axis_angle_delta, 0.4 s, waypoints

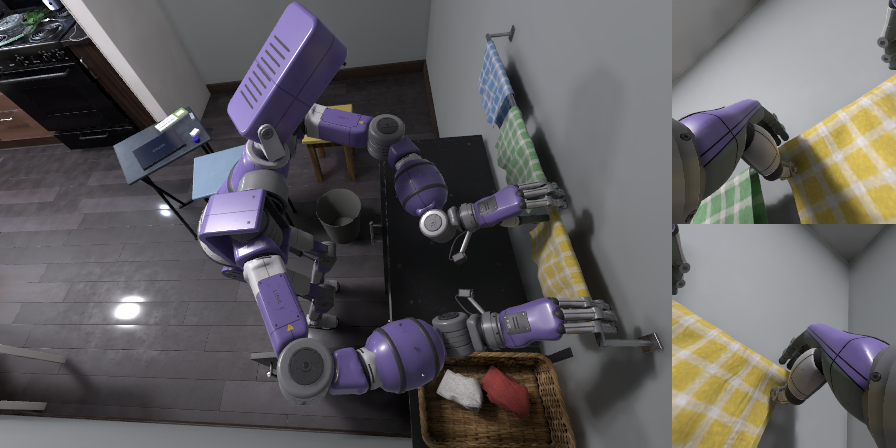R 685 -382 1161, 98 0 -17, 17 0 98, 38, tips 15 20 124, 21 74 126, 4 73 125, -12 74 121. L 687 -171 1160, 98 -1 -18, -18 0 -98, 37, tips 15 -21 124, 21 -73 125, 4 -73 125, -13 -74 122. Base. Camera 349 -537 1750, -14 52 -84, 99 3 -15

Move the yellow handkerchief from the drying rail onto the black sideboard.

right position: 0.0 0.0 0.0; gripper: 3.4; thumb: 0.0 0.2 0.0; index: 0.0 -0.4 0.0; middle: 0.0 -0.3 0.0; ring: 0.0 -0.2 0.0
left position: 0.0 0.0 0.0; rotation: -1.00 0.07 -0.01 0.1; gripper: 3.5; thumb: 0.0 -0.2 0.0; index: 0.0 0.1 0.0; middle: 0.0 0.2 0.0; ring: 0.0 0.3 0.0
base: 0.0 0.0 0.0
